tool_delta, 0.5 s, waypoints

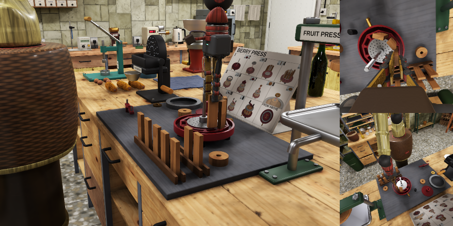R 130 234 893, -1 100 0, 26 0 -96, 11. Base. Camera 1234, 0 31 95, 100 0 0

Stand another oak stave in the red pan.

R499501502499500499489 B500500500
